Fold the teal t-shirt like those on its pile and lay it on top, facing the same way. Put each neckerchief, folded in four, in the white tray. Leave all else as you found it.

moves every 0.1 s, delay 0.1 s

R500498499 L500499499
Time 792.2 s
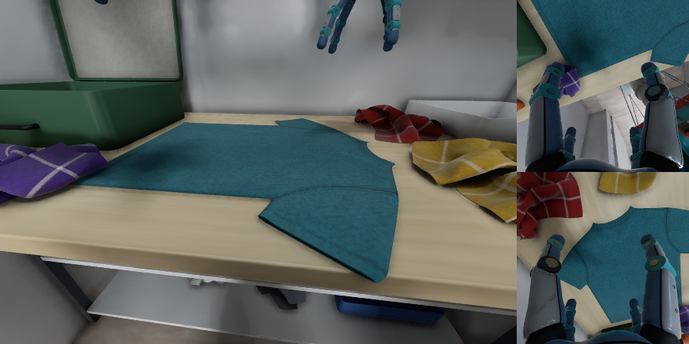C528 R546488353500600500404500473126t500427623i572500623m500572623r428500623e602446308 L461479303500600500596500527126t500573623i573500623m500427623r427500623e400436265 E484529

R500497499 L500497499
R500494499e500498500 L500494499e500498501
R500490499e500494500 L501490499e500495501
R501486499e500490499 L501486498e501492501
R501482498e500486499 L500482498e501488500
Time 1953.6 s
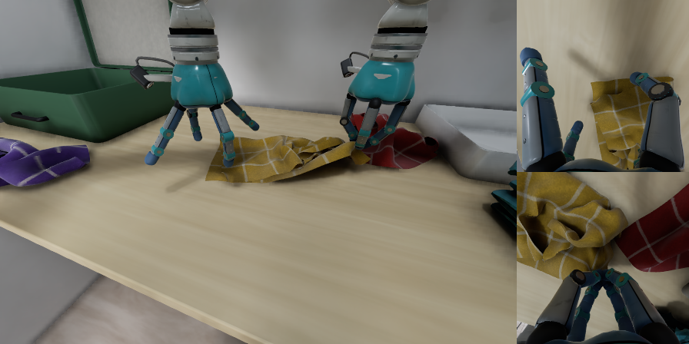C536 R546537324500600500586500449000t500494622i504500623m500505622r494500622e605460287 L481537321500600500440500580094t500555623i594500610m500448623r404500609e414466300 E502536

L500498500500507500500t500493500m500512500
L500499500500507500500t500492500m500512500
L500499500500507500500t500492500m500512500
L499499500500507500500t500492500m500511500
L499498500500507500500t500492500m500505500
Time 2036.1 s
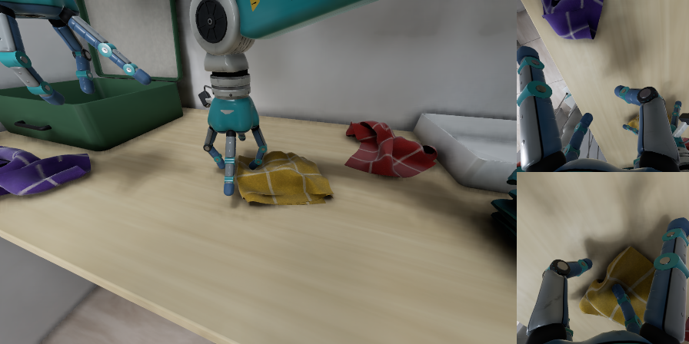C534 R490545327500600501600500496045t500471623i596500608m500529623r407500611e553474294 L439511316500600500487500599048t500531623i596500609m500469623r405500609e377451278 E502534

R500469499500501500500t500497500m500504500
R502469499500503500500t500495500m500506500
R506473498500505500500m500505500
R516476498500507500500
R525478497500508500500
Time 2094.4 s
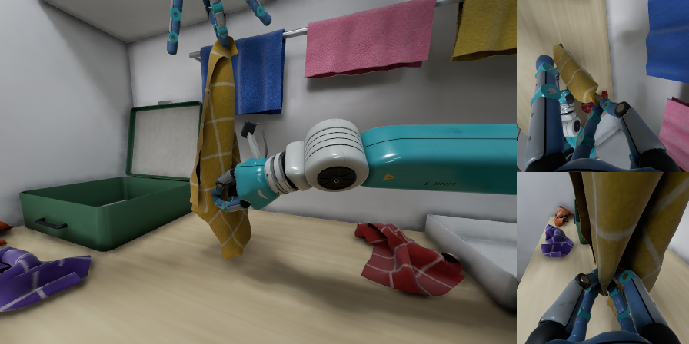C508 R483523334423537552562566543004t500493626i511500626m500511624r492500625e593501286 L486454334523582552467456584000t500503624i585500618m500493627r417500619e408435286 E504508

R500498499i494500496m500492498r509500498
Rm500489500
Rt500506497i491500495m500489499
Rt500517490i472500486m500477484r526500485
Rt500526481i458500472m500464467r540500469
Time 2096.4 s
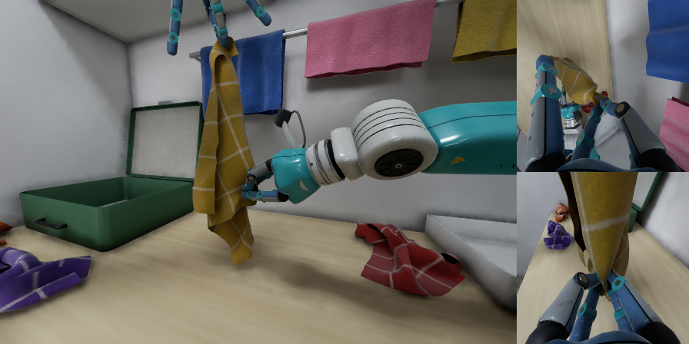C508 R498519330424540552563565543000t500497623i507500628m500509626r495500627e606495281 L486454334523582552467456584000t500503624i585500618m500493627r417500619e408435286 E504508

R513495495500500499500
R508496496
R504497498
hold
hold
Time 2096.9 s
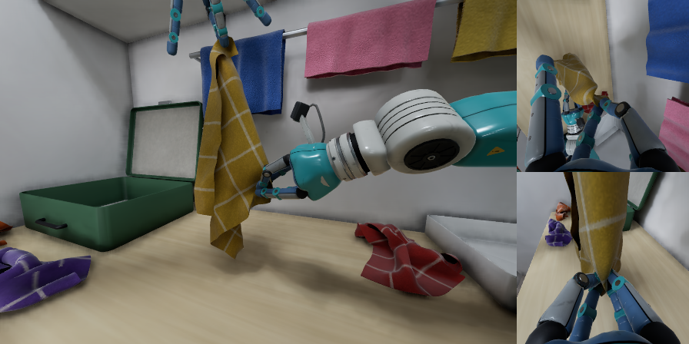C508 R503518328425540552564564542000t500497623i507500628m500509626r495500627e612492278 L486454334523582552467456584000t500503624i585500618m500493627r417500619e408435286 E504508

R500499499
hold
hold
hold
hold
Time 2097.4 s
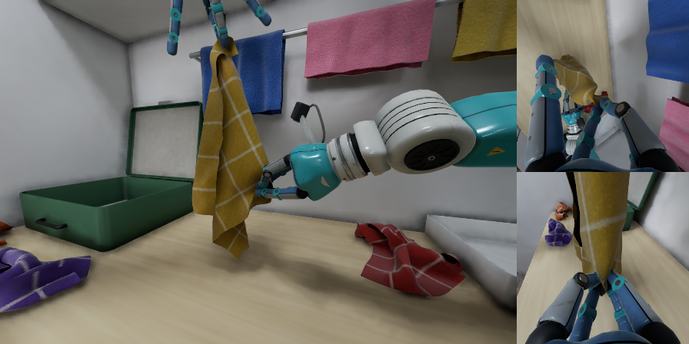C508 R503518328425541552564564542000t500497623i507500628m500509626r495500627e612492278 L486454334523582552467456584000t500503624i585500618m500493627r417500619e408435286 E504508

hold
hold
hold
hold
hold
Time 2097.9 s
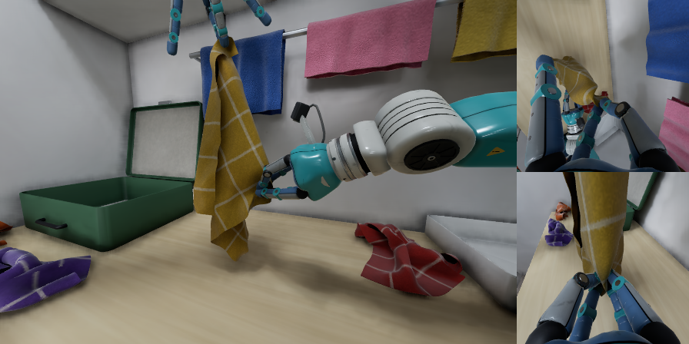C508 R503518328425541552564564542000t500497623i507500628m500509626r495500627e612492278 L486454334523582552467456584000t500503624i585500618m500493627r417500619e408435286 E504508

hold
hold
hold
R503496498499499498500 L498500498
R508492497498498495500 L496502497499501501500
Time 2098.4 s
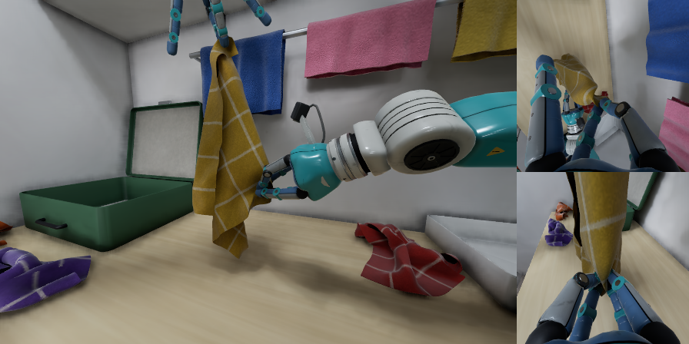C508 R503518328425541551564564542000t500497623i507500628m500509626r495500627e612492278 L486454334523582552467456584000t500503624i585500618m500493627r417500619e408435286 E504508

R512488496497497491500 L494504496498502502500
R515486495496496489500 L492505494498502502500
R517483494496495487500e503442495 L490507493497502503500e495502499
R518481494496494486500e500441492 L490508493497502503500e492502497
R518479494495494485500 L490508493497503503500
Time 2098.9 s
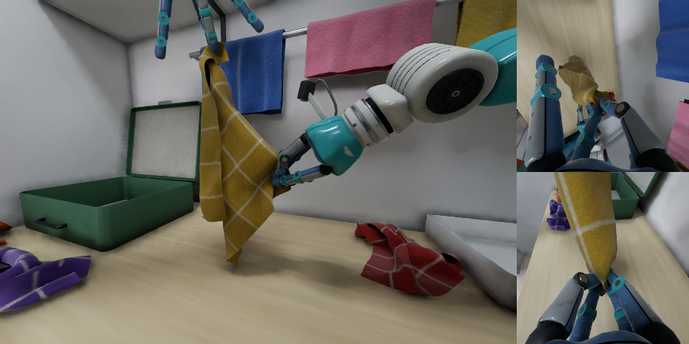C508 R511511326431558543572553544000t500497623i507500628m500509626r495500627e615470278 L482457331521585548472458586000t500503624i585500618m500493627r417500619e405436286 E504508

R516480494495495485500 L490508493497503503500
R513479494495495485500m500459459 L490509492497502503500
R512479494495494485500 L490509492496502504500
R511479493497494485500 L490509492495502504500
R509478493498494485500 L491510492495502504500
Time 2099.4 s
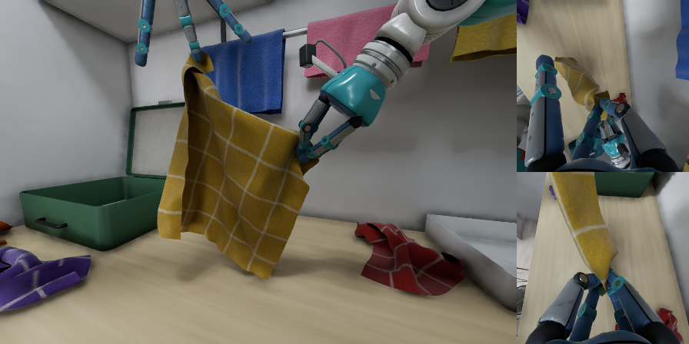C508 R520501323446579531580536548000t500497623i507500628m500509626r495500627e613451274 L476463328518589542478463590000t500503624i585500618m500493627r417500619e401437285 E504508

R508477492498495485500 L491510491495503505500
R507477492499495485500e486478498 L490509491495502505500
R506477492499494485500 L490509491494502505500
R505476492498494485500 L491510491494502505500
R504478492499495486500 L492509492495502505500
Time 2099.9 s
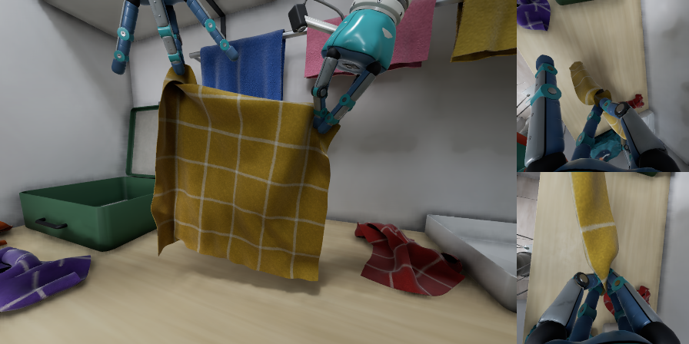C508 R524490319468592524582514556000t500497623i507500628m500509626r495500627e607440272 L471469323511594531485470594000t500503624i585500618m500493627r417500619e399439285 E504508

R502479492499496487500 L493508492496502504500
R501483494499497490500 L494506493497501503500
R500488495499498493500 L496504495498501502500
R501494498500499496500 L498502498
R500497499
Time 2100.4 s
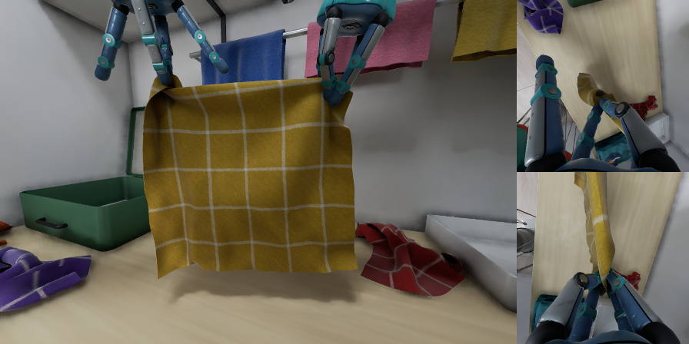C508 R526481316485597521580500561000t500497623i507500628m500509626r495500627e599433272 L467474320506596526489475596000t500503624i585500618m500493627r417500619e397440285 E504508

hold
hold
hold
hold
hold
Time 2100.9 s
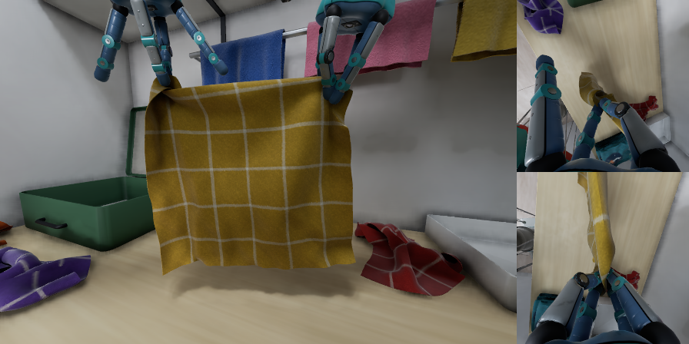C508 R526481316485597521580499561000t500497623i507500628m500509626r495500627e599433272 L467474320506596526489475596000t500503624i585500618m500493627r417500619e397441285 E504508

L500498498
hold
hold
hold
hold
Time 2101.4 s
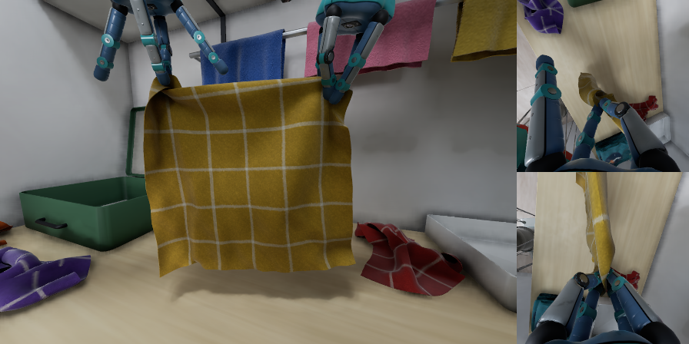C508 R526481316485597521580499561000t500497623i507500628m500509626r495500627e599433272 L467474320506596526489475596000t500503624i585500618m500493627r417500619e397440285 E504508

hold
hold
hold
hold
hold
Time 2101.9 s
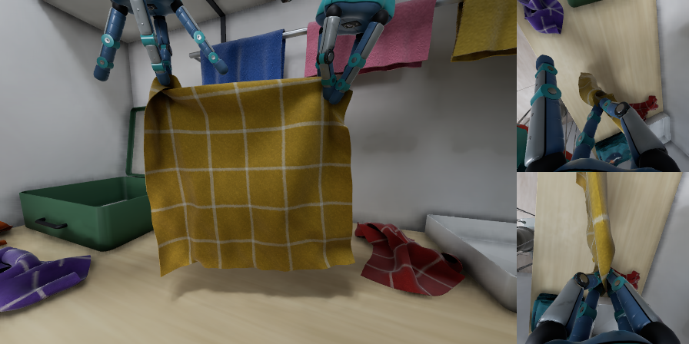C508 R526481316485597521580499561000t500497623i507500628m500509626r495500627e599433272 L467474320506596526489475596000t500503624i585500618m500493627r417500619e397440285 E504508

hold
hold
hold
hold
hold
hold
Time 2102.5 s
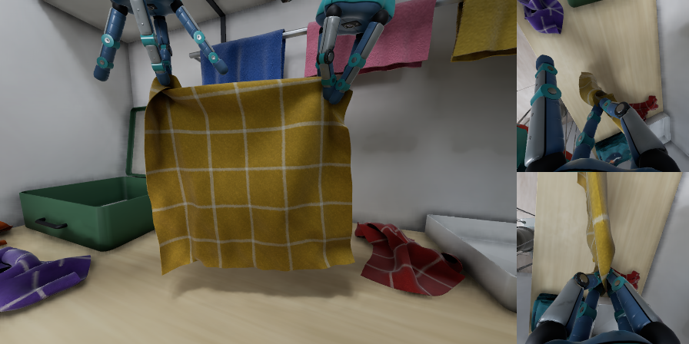C508 R526481316485597521580499561000t500497623i507500628m500509626r495500627e599433272 L467474320506596526489475596000t500503624i585500618m500493627r417500619e397440285 E504508

hold
hold
hold
R500499497500499499500 L499499497499503501500
R499500495 L499499495499506502500
R497501492500500498500 L498500492500509503500
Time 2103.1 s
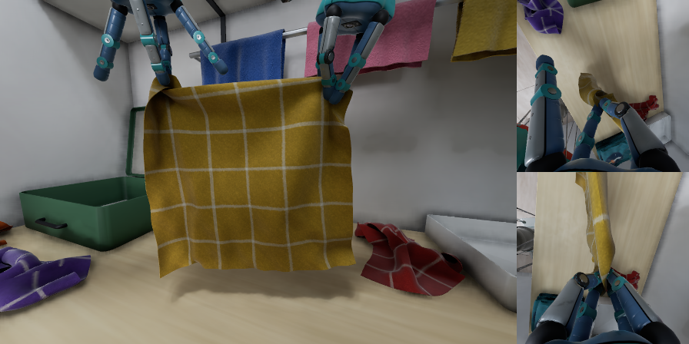C508 R526481316486597521579499561000t500497623i507500628m500509626r495500627e599433272 L467474320506597525491476597000t500503624i585500618m500493627r417500619e397441285 E504508

R497502490500500497500 L497500490500512504500
R496504488500499496500 L496501488500514504500
R496505488500499496500 L497502488500515505500
R496505488500499496500 L497504488499516505500
R497505488500500496500 L497505488499516505500
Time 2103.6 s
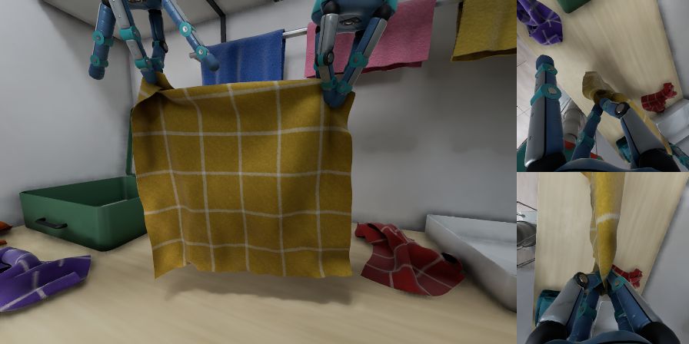C508 R524484311491597521579494562000t500497623i507500628m500509626r495500627e596431272 L466475315505597524515476596000t500503624i585500618m500493627r417500619e395441284 E504508

R496507488500500495500 L496505488500516505500
R496507488500499495500e491494499 L497504488500516505500
R496507488500499496500 L497505489499515505500
R497507489500500496500 L498506489499515505500
R497509489500500497500 L498506489499516504500
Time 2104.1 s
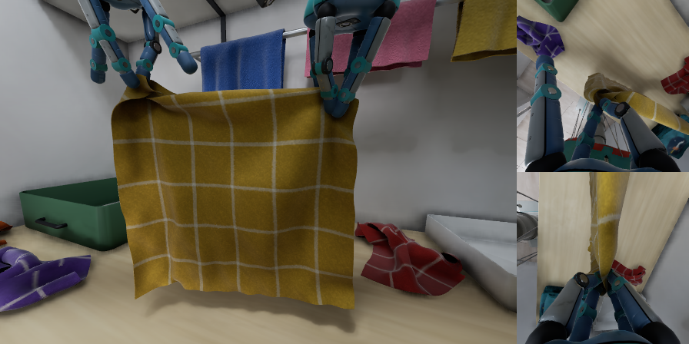C508 R522488305499598521577488562000t500497623i507500628m500509626r495500627e592429272 L464478309502598521545480587000t500503624i585500618m500493627r417500619e394443284 E504508

R496510489499499498500 L497507489499517504500t500470475
R496511488 L497509488499516503500
R497512488499499500500 L498511488499516503500e494503498
R497513489 L498512489499516503500
R497513491498499500500 L498512490499516503500
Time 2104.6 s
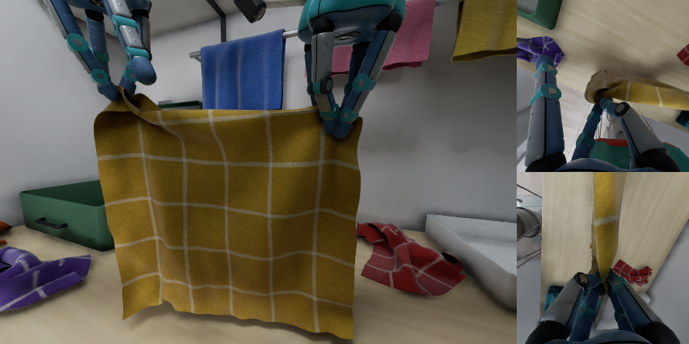C508 R520494299502598520576486563000t500497623i507500628m500509626r495500627e590429273 L462484303502598519571485569000t500503624i585500618m500493627r417500619e391445283 E504508

R498513494 L499512494499516503500
R499511500 L499510500499515503500
R501509512 L500508512500513503500
R501508525 L501508525500511502500
R501509534 L501509533500510502500
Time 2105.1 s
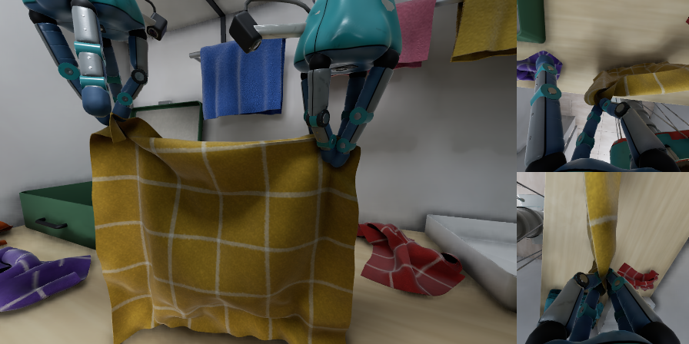C508 R520501299502598518576487564000t500497623i507500628m500509626r495500627e589433276 L462490303501598517588491546000t500503624i585500618m500493627r417500619e390449285 E504508

R502509536 L501509536500509502500m500546456
R502510531e495511508 L501510533500506501500
R502512526 L502513528500504500500
R501515523 L501517526500503500500
R502517523 L501519526500503501500
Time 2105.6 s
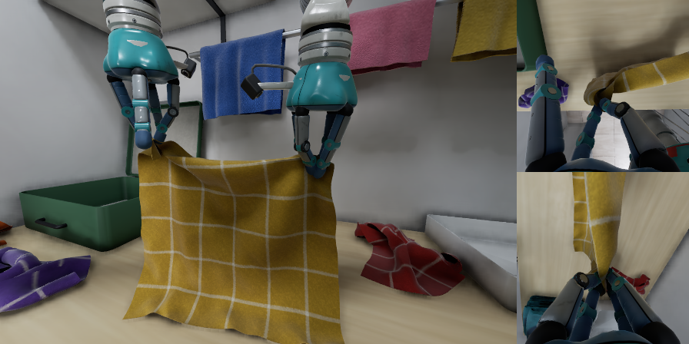C508 R521508316502598518576487564000t500497623i507500628m500509626r495500627e586440281 L463497321501599516594493533000t500503624i585500618m500493627r417500619e394456290 E504508

R502517522 L502520525499503501500
R502517521 L502521523499503501500
R502518520 L502521523500503500500
R502518520 L501522523500502500500
R501518520 L501522523
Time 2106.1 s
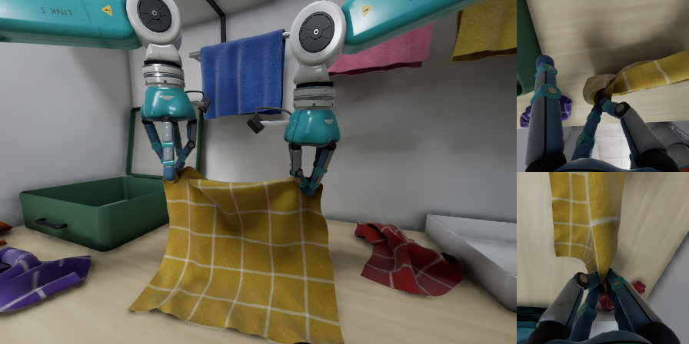C508 R522518329502598518576487564000t500497623i507500628m500509626r495500627e583449286 L464509335501599514596495528000t500503624i585500618m500493627r417500619e399463294 E504508

R501519520 L502522523
R501519519 L501521522
R502519519 L501522521
R502520518 L501522521
R502520518 L502523521
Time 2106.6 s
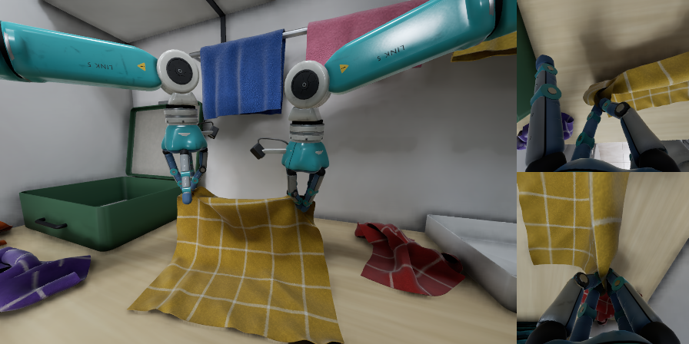C508 R522530340502598517576488564000t500497623i507500628m500509626r495500627e579458290 L465522348501599513596495528000t500503624i585500618m500493627r417500619e405471298 E504508

R501519518 L501523521
R501519517 L501523521
R501517518 L501523521501501500500
R502517518 L502522521
R502516517500500500500 L502521522502500500500
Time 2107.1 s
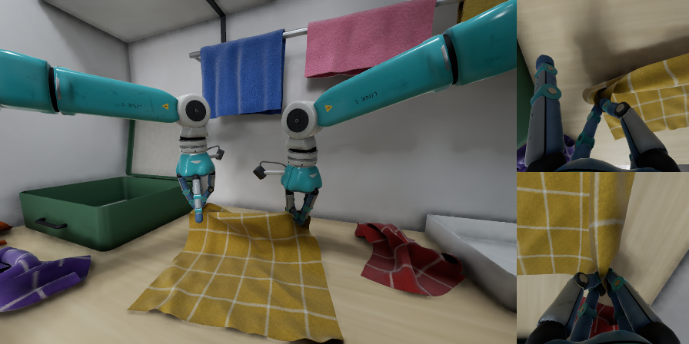C508 R523541351502598517576487564000t500497623i507500628m500509626r495500627e573469292 L465535360501599514596495527000t500503624i585500618m500493627r417500619e414479301 E504508

R501515517 L501522522
R500515516 L501522521502500500500
R501515515 L501522521503500500500
R501514513 L501521519
R501513511 L501520515
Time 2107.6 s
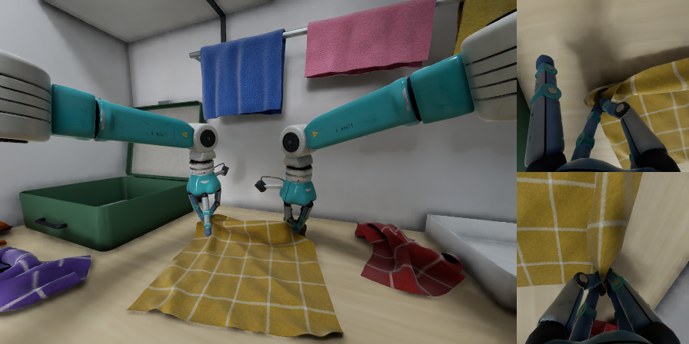C508 R524550360501599517576488564000t500497623i507500628m500509626r495500627e563480292 L466548372501599516596494527000t500503624i585500618m500493627r417500619e428486302 E504508

R501511508 L501516510
R501508504 L500510506
R500502502 L499503502
hold
L499499500
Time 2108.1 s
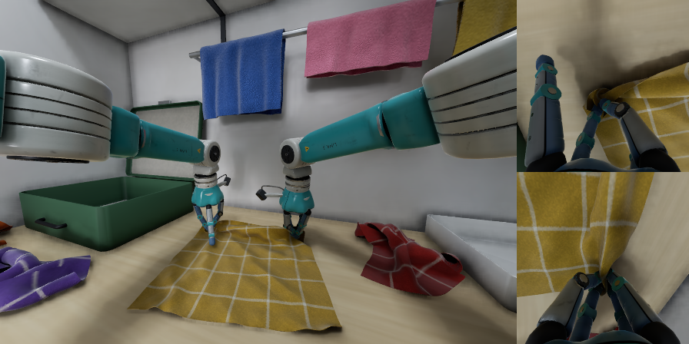C508 R524556364501598517576488564000t500497623i507500628m500509626r495500627e553488290 L467557378502599517596494527000t500503624i585500618m500493627r417500619e447491300 E504508

R500499499 Le497500500
Le496500500
hold
hold
hold
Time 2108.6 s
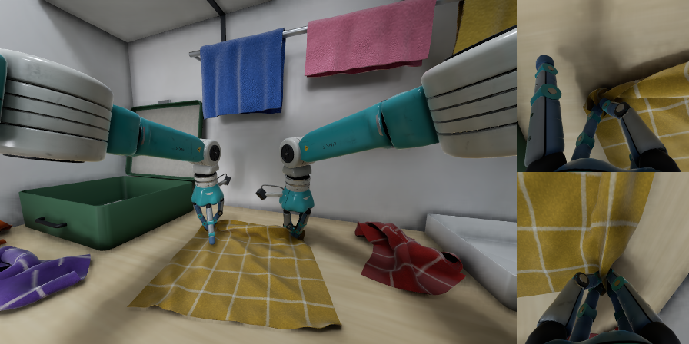C508 R524556364502598517576488564000t500497623i507500628m500509626r495500627e553488290 L467556378501599517596494527000t500503624i585500618m500493627r417500619e446491300 E504508

L500498499
E500501
E501517
E504544
E506574
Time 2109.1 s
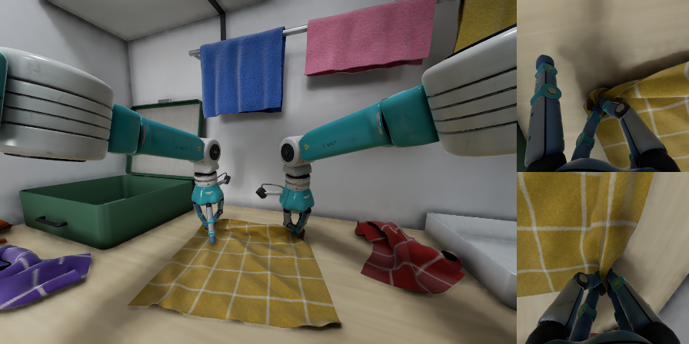C509 R524555364502598517576488564000t500497623i507500628m500509626r495500627e553487290 L467556378501599517596494527000t500503624i585500618m500493627r417500619e447490300 E504509

E507589
E506583
E504556
hold
hold
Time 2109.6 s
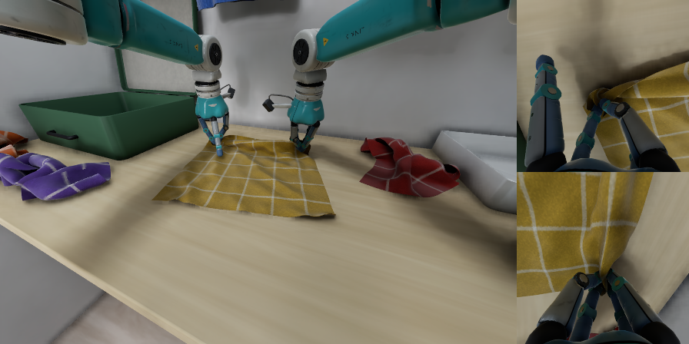C532 R529546365502598517578488561000t500497623i507500628m500509626r495500627e555478290 L472546380502599517597494524000t500503624i585500618m500493627r417500619e449481303 E506532

hold
hold
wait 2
R500499499
R500500499501500500500 L500499499
R499502499
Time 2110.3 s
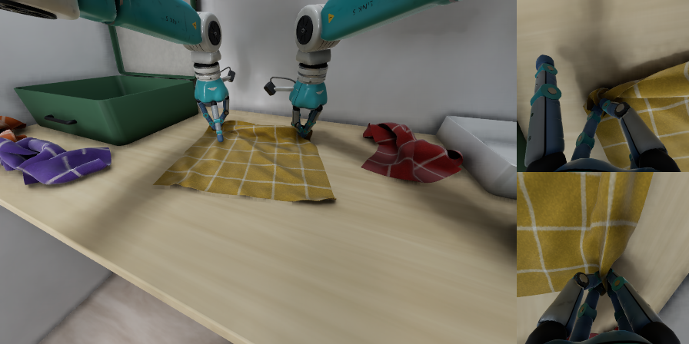C534 R530545365502598517578488561000t500497623i507500628m500509626r495500627e555477290 L473546381502599517597494523000t500503624i585500618m500493627r417500619e450480303 E506534

R500502499502500500500 L500499499e505500497
R499502499 L500500499e502500498
R501502499502500500500 Le497500499
R500503499502500500500 L499500499
R500501500502500499500t500527478i453500457m500460460r545500457 L499500499t500471475m500545457
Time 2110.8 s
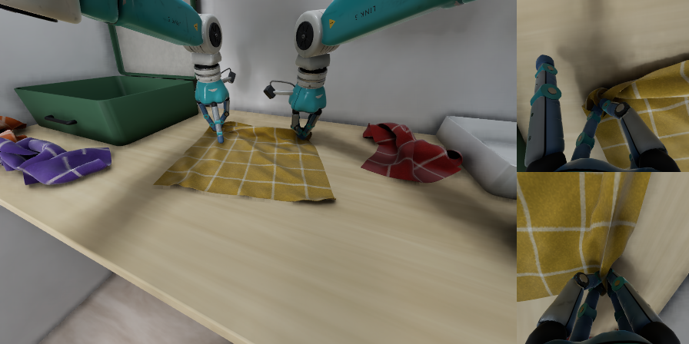C534 R529547365502598520578486560000t500497623i507500628m500509626r495500627e558477290 L473546380502599517597494523000t500503624i585500618m500493627r417500619e451481303 E506534

R501501500502500499500t500515487i466500473m500471474r533500473 Lt500482485i503500498m500533472r496500497
R501501501502499500500t500491499i491500489m500497492r508500490 Lt500506497i507500495m500507490r493500495
R502500502502500500500t500477501i519500495m500519497r479500497 Lt500525500m500480497r488500491
R502500502502500500500t500474501i526500496m500522498r478500496 L499499499t500523500i509500492m500477496e503501499
R502498503t500475501i526500496m500523500r471500497 Lt500521500m500476499e502501499
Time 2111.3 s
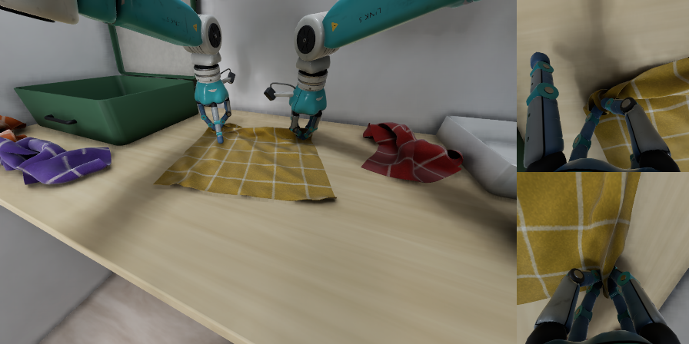C534 R530548366503597524578483560010t500489622i510500624m500513622r492500624e560476290 L472547380502599517597494523004t500510622i589500614m500492623r413500616e450481303 E506534

R502498504502500500500t500490500i514500500m500511501r484500500 L499499499t500508500i506500495m500488500
R502498504t500498500i503500500m500503500r493500500 L498499500i504500496m500496501r497500498
R502498503i499500501r500500501 L498498500t500500501i502500498
R502498502501500500500t500506498i493500498m500492498r508500498 Lt500499500i503500497
R501497502t500512496i484500495m500482495r518500495 L499498499i502500498
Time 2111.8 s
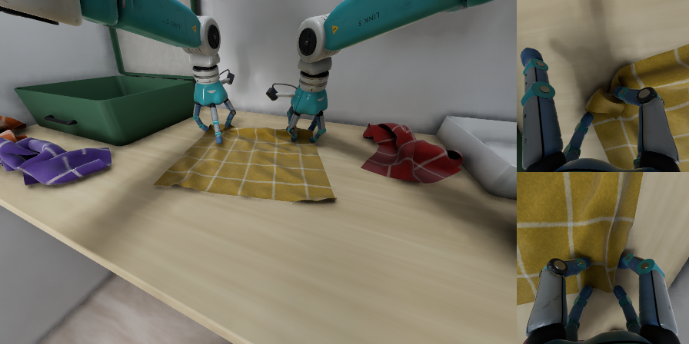C534 R531548368503596526578482560050t500468623i532500623m500532623r468500623e559478290 L472547381502599517597494523045t500529623i593500611m500471623r405500610e451481303 E506534

R501497501501500500500t500502500i497500500m500498500r503500500 Li502500498
Rt500495502i505500502m500506502r494500502 Li502500498r498500498
Li502500498
Li502500498
hold
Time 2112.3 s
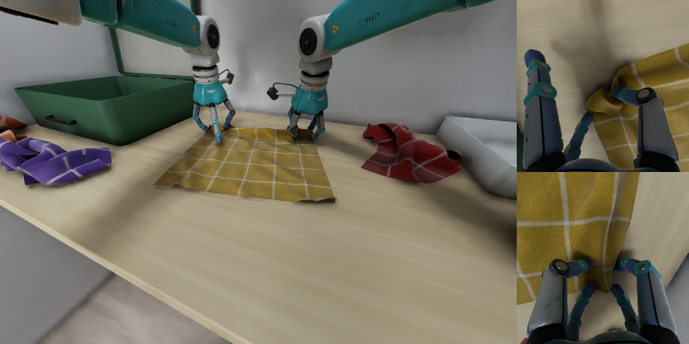C534 R531548369503596527578481559045t500470623i528500622m500529623r472500623e559478290 L471547381502599517597494523044t500529623i592500612m500471623r405500610e451481303 E506534

Li502500498
R500495499t500497500i504500500m500503500r496500500 L500495499t500503500m500497500e490496503
R500488499 L500488500500498500500e484491504
R500481499 L499481499500496499500m500498500e480487506
R500475498499500500500 L499476497500495499500i504500497
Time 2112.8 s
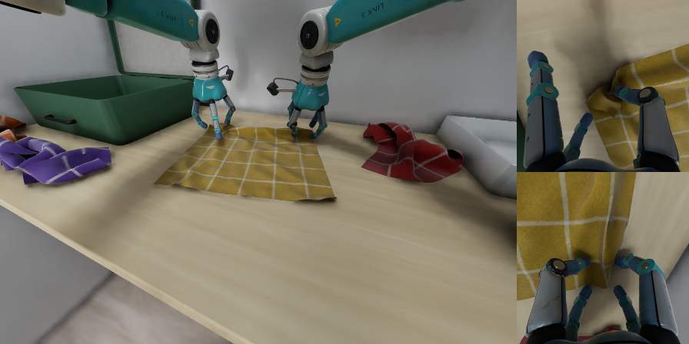C534 R531544369503596527578481559053t500467623i533500623m500533623r467500623e560476290 L471544381502599517597494525049t500531623i590500614m500469623r405500610e447479304 E506534

R500474496498498500500t500492500i508500500m500508500r492500500 L498476495500492499500t500503500m500497500
R499480494496494499500t500484500i516500500m500517500r484500500 L497482493499488499500t500503500
R500483493496491499500t500484500i517500500m500517500r483500500 L498486491497486498500i503500497
R499486490496490499500 L497488488497485498500i503500497
R499486488496489498500 L497490484497485498500i503500497
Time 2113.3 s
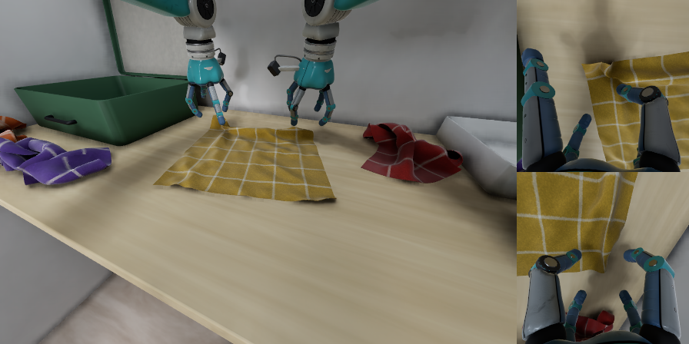C534 R531534367502597522572483568083t500451623i548500623m500548623r452500623e563469291 L470535378501599515589493544055t500534623i593500611m500466623r405500610e437471306 E506534

R499487485495489498500t500498500i502500500 L496491482497485499500
R499489484495489499500 L497492482496484499500
R500492484495489499500 L498493482496484498500
R499493484495489498500 L497494482497485498500
R498494484495489498500 L497495483497485498500
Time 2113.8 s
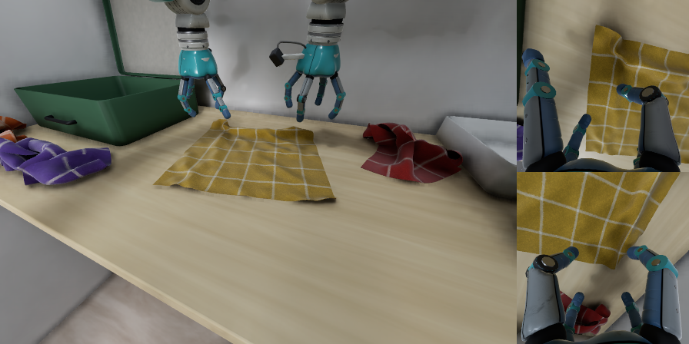C534 R531529359501599514555488582090t500448623i552500623m500551623r448500623e569463291 L468531368500600509572494569055t500534623i593500611m500466623r405500610e426466306 E506534

R498496485496489499500t500492500i508500500m500508500r492500500 L498497484497484499500
R498498487496490500500t500490500i510500500m500511500r490500500 L499498486497484499500
R498499488496490500500m500509500 L498499488498485499500
R498500488497490499500 L497501489498485499500
R498501488497490499500 L499502489498484500500
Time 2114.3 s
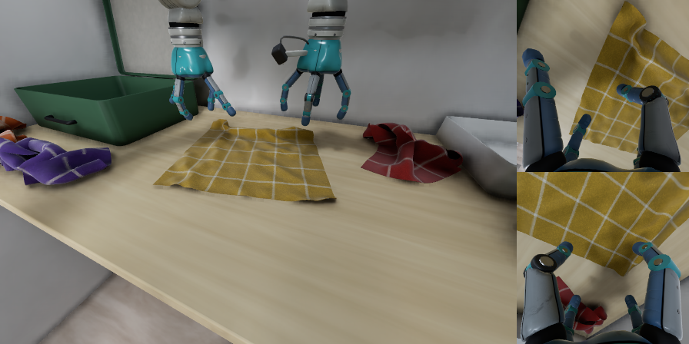C534 R530528351500600506537494593108t500439623i561500623m500561623r439500623e573461291 L467530361500600504549496587055t500534623i593500611m500466623r405500610e419464306 E506534

R498503489497490500500 L499502489498484500500
R498504490497491500500 L499503490498485500500
R498504491498492500500 L499504491498487500500
R498503492498493500500 L500504493499489500500
R499503494498495500500 L500503495500491500500
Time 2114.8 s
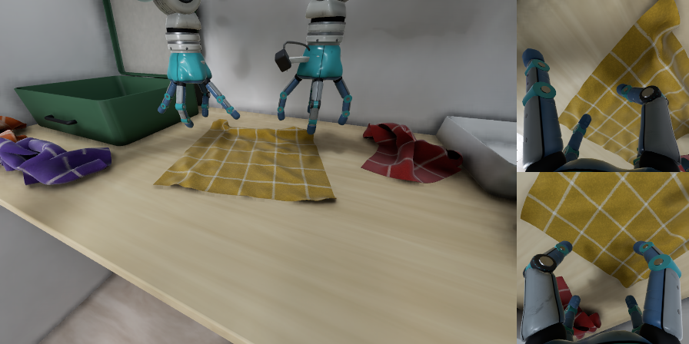C534 R529531346500600502521498598110t500438623i561500623m500561623r439500623e575462291 L467533356499600500523500597055t500534623i593500611m500466623r405500610e417464305 E506534

R498502496499497500500 L500501497500495499500
hold
L500498499500500500500
hold
L500499499
Rt500499500i502500500m500501500r498500500
Rt500496500i508500499m500504500r492500499
Rt500493500i522500494m500507500r478500494
